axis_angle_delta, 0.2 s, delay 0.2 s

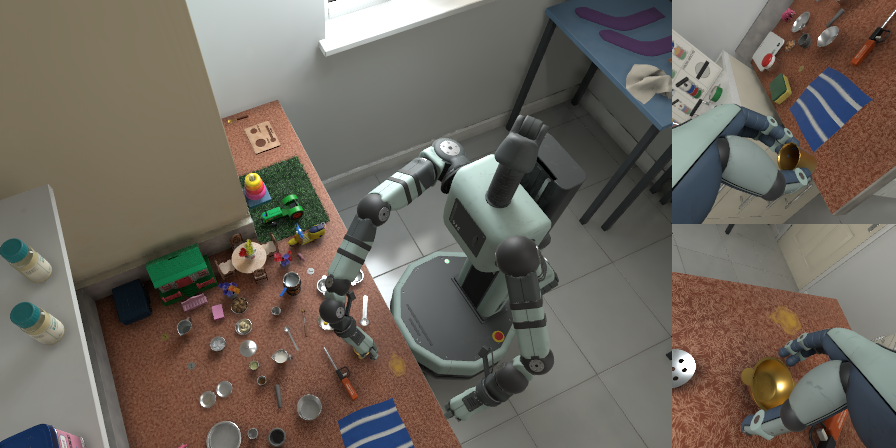R 515 111 20, -1 0 -100, -43 90 0, 68, tips 13 -1 105, 20 80 105, 5 79 105, -8 34 56. L 411 395 192, 0 0 -100, -100 1 0, 19, tips 13 -21 104, 20 -53 106, 5 -53 105, -8 -35 50. Base. Camera 777 499 1557, -22 -45 -87, -89 45 -1

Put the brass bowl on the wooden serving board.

right position: 0.1 0.0 -0.1; rotation: 0.12 -0.93 -0.34 0.1; gripper: 6.0; thumb: 0.0 0.4 0.0; index: 0.0 -0.4 0.0; middle: 0.0 -0.5 0.0; ring: 0.0 0.0 0.1
left position: 0.0 0.0 0.0; gripper: 0.4; thumb: 0.1 -0.6 -0.1; index: -0.1 0.5 -0.1; middle: 0.0 0.1 -0.1; ring: 0.0 0.0 0.0
